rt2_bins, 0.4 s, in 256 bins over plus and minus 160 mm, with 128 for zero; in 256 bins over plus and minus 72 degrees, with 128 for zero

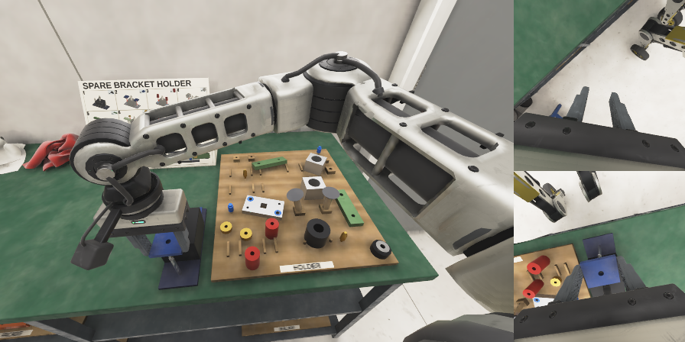R 353 63 919, 0 0 -100, 24 97 0, 58. L 291 435 978, 0 0 -100, -92 -40 0, 36. Base. Head -20 40. Camera 120 -29 1257, 72 -26 -65, -34 -94 0

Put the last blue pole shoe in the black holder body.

0 118 131 121 128 128 128 145 128 128 128 128 128 128 172 128 128 128 128 128
